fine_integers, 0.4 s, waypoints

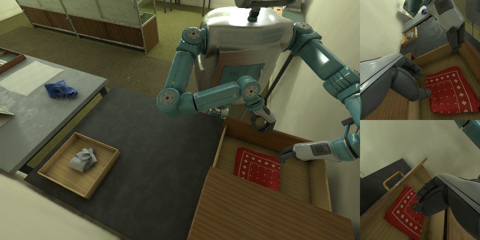R 403 1 208, 10 -5 -99, 44 90 0, 9, tips 15 35 124, 21 59 125, 4 59 125. L 556 49 243, -12 4 -99, 15 99 3, 38, tips 15 -21 124, 21 -73 126, 4 -74 125. Base. Camera 748 -364 781, -60 6 -80, 10 99 0
40306,102,20786,6888,29514,-438,913,1535,3509,12372,2091,5934,12547,409,5909,12499,55591,4950,24343,-2178,-30102,-520,3759,1546,-2067,12415,2144,-7290,12569,365,-7361,12513,0,0,0

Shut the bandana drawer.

34181,6344,19637,6268,30112,-265,1024,1545,3454,12385,2113,5881,12510,406,5952,12461,61053,2576,25160,1033,-31371,71,3791,1552,-2062,12416,2141,-7297,12567,364,-7371,12511,2,8,2
